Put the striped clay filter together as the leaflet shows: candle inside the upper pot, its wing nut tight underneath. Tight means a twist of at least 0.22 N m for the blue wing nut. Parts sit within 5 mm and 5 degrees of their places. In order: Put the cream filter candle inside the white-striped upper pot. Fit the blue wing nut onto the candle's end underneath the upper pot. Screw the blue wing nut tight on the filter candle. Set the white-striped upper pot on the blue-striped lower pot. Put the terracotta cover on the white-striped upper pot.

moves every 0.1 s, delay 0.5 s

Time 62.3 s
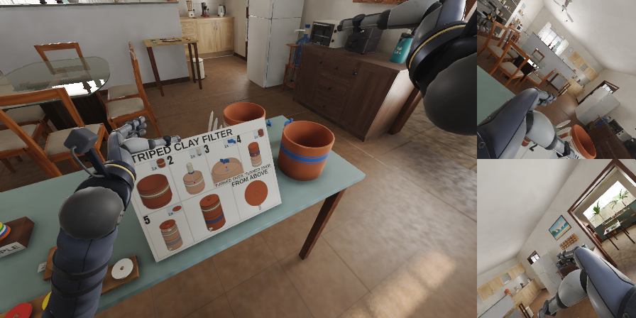C542 R553505344457501590583462540096t515488623i521606624m504606625r487607622l472604602e626522263 L452561342553513584584505446096t515512623i521394624m504394625r487393622l472396602e415625261 E494541

hold
R500499500 L500499500
R500495500e500495500 L500495500e500495500
R500490500e500489500 L500490500e500490499
R500485499e500485500 L500485499e500485499
R499481499e500482500 L500481499e500482500
R500477500e500479500 L500477500e501479503
R500474500e499477499 L500474500e501477506
R500476500e500478499 L500476500e500478504
R500480500e500480500 L500479500e500480500
R500481500e500480500 L500481500e500480499
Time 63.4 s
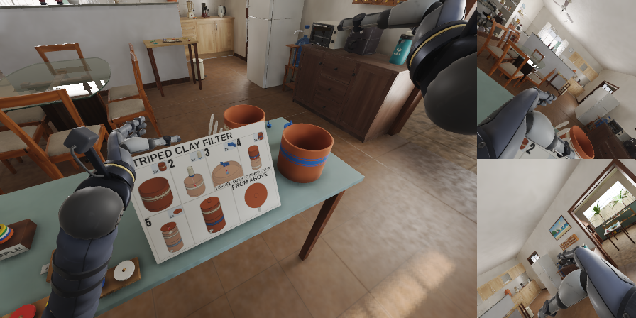C542 R553504344457501590583462540096t515488623i521606624m504606625r487607622l472604602e626521263 L452561342553513584584505446096t515512623i521394624m504394625r487393622l472396602e415624261 E494541

R500480499e500480500 L500480500e500480500
R500479499e500480500 L500479500e500480501
R500480500e500480500 L500480500e500480500
R500481500e500480501 L500481500e500481498
R499480500e500479501 L500480500e500480498
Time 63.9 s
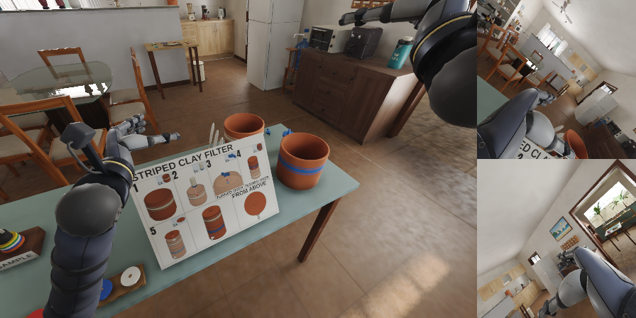C542 R553503344457501590583462540096t515488623i521606624m504606625r487607622l472604602e626520262 L452559342553513584584505446096t515512623i521394624m504394625r487393622l472396602e415623263 E494541

R500478500e500478500 L499478499e500479500
R500478500e500479500 L500478499e500479501
R500480500e500480500 L500480500e500480500
R500480500e500480500 L500480500e500480500
R500479500e500480500 L500480500e500480500
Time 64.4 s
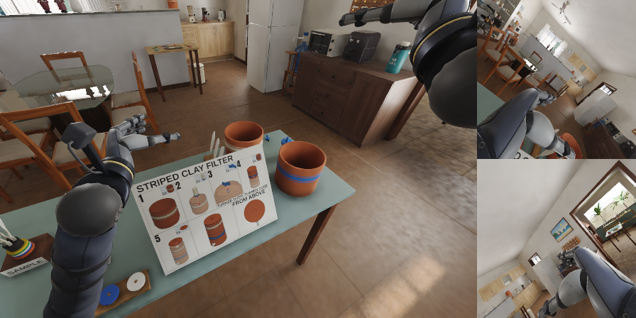C542 R553503344457501590583462540096t515488623i521606624m504606625r487607622l472604602e626520263 L452559342553513584584505446096t515512623i521394624m504394625r487393622l472396602e415623263 E494541

R500479500e500480500 L500479500e500480500
R500481499e500480500 L500480500e500480499
R500480499e500479500 L500480500e499480499
R500480500e500479500 L500481500e499480499
R499480500e500480500 L500480500e500480499
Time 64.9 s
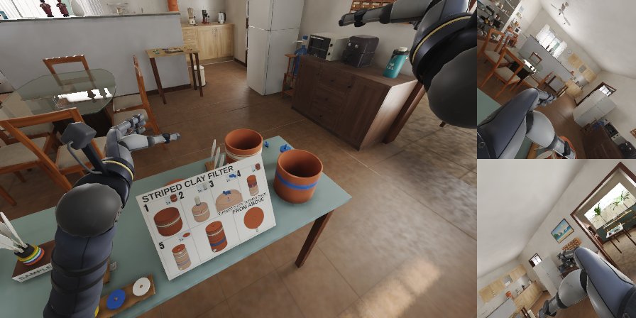C542 R553503344457501590583462540096t515488623i521606624m504606625r487607622l472604602e626520263 L452559342553513584584505446096t515512623i521394624m504394625r487393622l472396602e415623263 E494541

R499479500e500480500 L500479500e500480500
R500481500e500480500 L500481500e500480498
R500485500e501481501 L500485499e499482494
R500489499e501486501 L500489499e499487493
R500494499e500493500 L500494500e499493497
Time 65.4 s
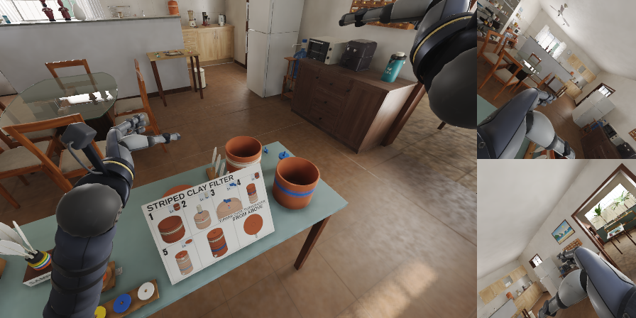C542 R553503344457501590583462540096t515488623i521606624m504606625r487607622l472604602e626522262 L452559342553513584584505446096t515512623i521394624m504394625r487393622l472396602e415624263 E494541

hold
hold
R500499501
hold
hold
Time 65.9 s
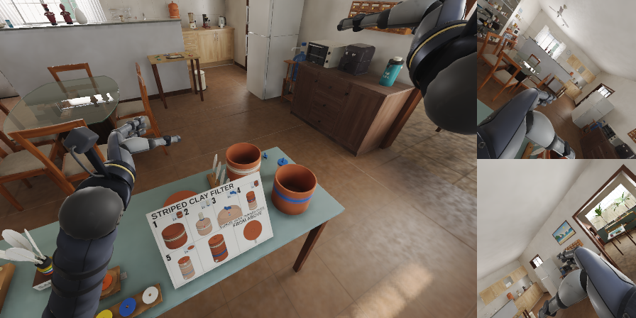C542 R553505344457501590583462540096t515488623i521606624m504606625r487607622l472604602e626522263 L452561342553513584584505446096t515512623i521394624m504394625r487393622l472396602e415625261 E494541

hold
Li501500500r500508501l500501501
Li502500500m501500500r500538496l502520507
Lm502500500r502563471l505552499
Li502500500r502555450l507563472
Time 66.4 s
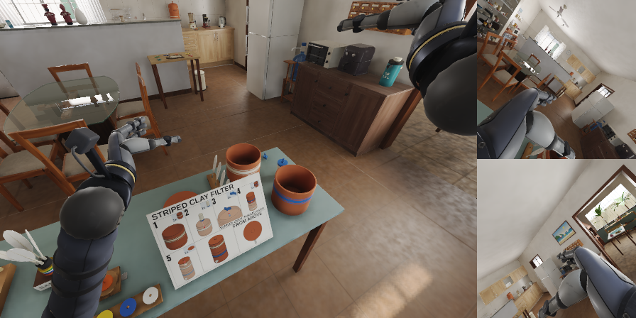C542 R553505344457501590583462540096t515488623i521606624m504606625r487607622l472604602e626522263 L452561342553513584584505446096t515512623i521394624m504394625r487393622l472396602e415625261 E494541

Lr502529451l505543452
Lr501506471
Ll500500481
Lr501499497
Ll501500498
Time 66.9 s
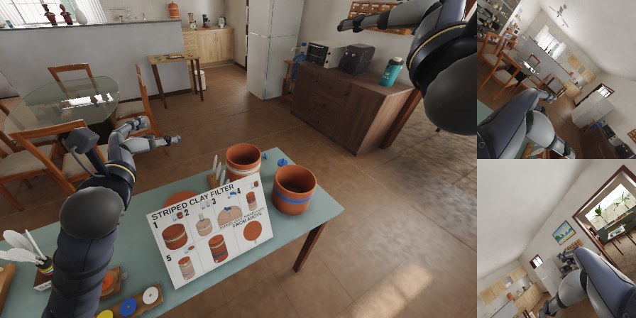C542 R553505344457501590583462540096t515488623i521606624m504606625r487607622l472604602e626522263 L452561342553513584584505446096t515512623i523395624m505394625r488445607l475432608e415625261 E494541

Ri501500500r500492501l500499501 Lr500500499
Ri502500500m501500500r500462496l502480507
Rm502500500r502437471l505448498
Ri502500500m502500500r502445450l507437472
Rr502471451l505457452
Rr501494471l503484462
